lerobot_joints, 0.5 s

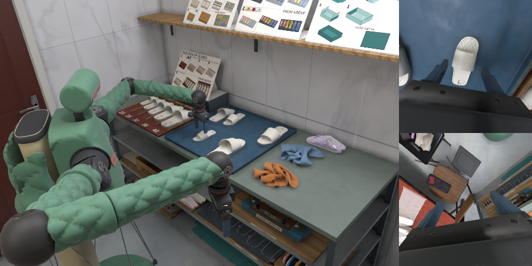R joints 22 115 -16 125 113 -83 26, 491 -554 275, 0 0 -100, 0 100 0, 110. L joints 80 73 -83 117 -94 89 -112, 649 431 67, 0 0 -100, -40 92 0, 78. Torso joints 591. Base. Camera 296 -1325 1043, 17 86 -49, 97 -23 -8
{"right_j1.pos": 22.2, "right_j2.pos": 114.5, "right_j3.pos": -16.4, "right_j4.pos": 125.5, "right_j5.pos": 112.8, "right_j6.pos": -82.8, "right_j7.pos": 25.9, "right_grip.pos": 100, "left_j1.pos": 80.1, "left_j2.pos": 73.4, "left_j3.pos": -83.4, "left_j4.pos": 117.3, "left_j5.pos": -94.0, "left_j6.pos": 88.6, "left_j7.pos": -112.4, "left_grip.pos": 71, "t1.pos": 590.8, "forward.pos": 0.0, "left.pos": 0.0, "turn_left.pos": 0.0}

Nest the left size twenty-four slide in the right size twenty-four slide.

{"right_j1.pos": 22.2, "right_j2.pos": 114.6, "right_j3.pos": -16.3, "right_j4.pos": 125.4, "right_j5.pos": 113.0, "right_j6.pos": -82.9, "right_j7.pos": 25.8, "right_grip.pos": 100, "left_j1.pos": 79.4, "left_j2.pos": 73.0, "left_j3.pos": -87.0, "left_j4.pos": 116.6, "left_j5.pos": -96.1, "left_j6.pos": 84.9, "left_j7.pos": -111.9, "left_grip.pos": 71, "t1.pos": 588.8, "forward.pos": 0.0, "left.pos": 0.1, "turn_left.pos": 0.0}
